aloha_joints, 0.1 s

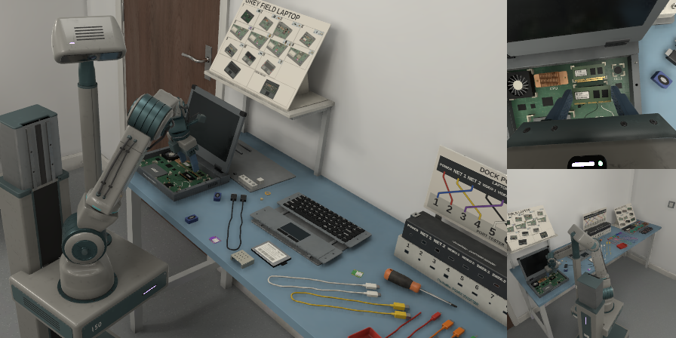R joints -51 26 65 106 -43 55 -121, -14 506 64, 8 29 -95, 97 -25 1, 66. Torso joints 311. Base. Camera 1124 -801 1013, -49 73 -48, 80 59 8
[-0.889, 0.455, 1.142, 1.854, -0.752, 0.956, -2.112, 0.60, 0.311, 0.000, 0.000, 0.000]

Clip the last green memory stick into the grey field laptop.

[-0.897, 0.477, 1.127, 1.882, -0.782, 0.912, -2.105, 0.52, 0.311, 0.000, 0.000, 0.000]
